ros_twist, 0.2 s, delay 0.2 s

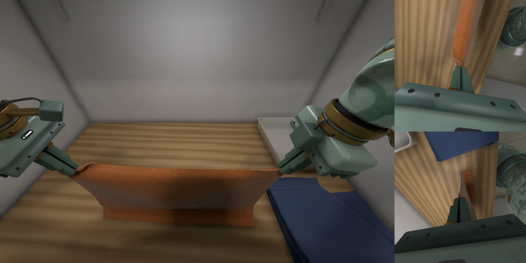R 363 -190 1058, 15 17 -97, -99 4 -14, 3. L 365 276 1054, 13 -14 -98, -99 2 -14, 3. Base. Head 0 40. Camera 181 0 1310, 76 0 -65, 0 -100 0

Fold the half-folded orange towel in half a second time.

right_twist: {linear: {x: 0.077, y: 0.003, z: -0.050}, angular: {x: 0.00, y: 0.09, z: 0.01}}
right_gripper: {position: 0.006}
left_twist: {linear: {x: 0.077, y: 0.000, z: -0.051}, angular: {x: -0.01, y: 0.09, z: -0.01}}
left_gripper: {position: 0.000}
cmd_vel: {linear: {x: 0.000, y: 0.000}, angular: {z: 0.00}}
head: {pan: 0.00, tilt: 0.00}
